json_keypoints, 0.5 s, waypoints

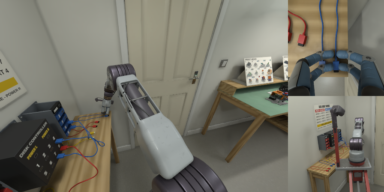R 1026 -53 830, 14 31 -94, 91 -42 0, 5, tips 19 -12 129, 18 9 128, -18 14 130, -18 -14 130. Base. Camera 277 132 1414, 65 -56 -51, -65 -76 0
{"arm": {"points": [1008.7, -89.7, 943.3, 1014.5, -47.4, 830.5, 1037.3, -58.0, 830.5], "thumb": [18.6, -11.7, 129.1], "index": [18.4, 9.4, 128.2], "middle": [-18.4, 13.6, 130.3], "ring": [-18.4, -14.1, 130.0]}, "base": [0.0, 0.0, 0.000]}

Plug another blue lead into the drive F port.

{"arm": {"points": [952.2, -51.4, 953.7, 953.9, -23.7, 836.5, 972.0, -32.2, 836.4], "thumb": [18.6, -8.9, 127.4], "index": [18.4, 6.0, 125.6], "middle": [-18.4, 4.4, 125.4], "ring": [-18.4, -5.1, 125.3]}, "base": [-0.1, -0.2, -0.001]}
